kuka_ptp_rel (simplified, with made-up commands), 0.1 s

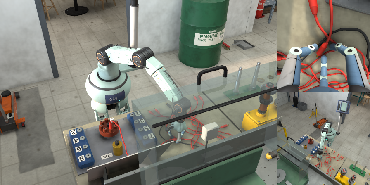R joints -21 58 63 -7 54 -136, 579 213 19, -2 -7 -100, -95 32 -1, 36, tips 0 -26 147, 23 13 147, -21 13 145. Torso joints 282. Base. Camera 1617 -423 1280, -74 29 -60, 38 92 -3

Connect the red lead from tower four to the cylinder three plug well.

PTP_REL {A1 0.03, A2 0.04, A3 -0.05, A4 0.00, A5 0.01, A6 -0.03}
GRIP(36.0)
SET_thumb({thumb_x 0.0, thumb_y 2.5, thumb_z 0.0})
SET_index({index_x -2.1, index_y -1.0, index_z 0.0})
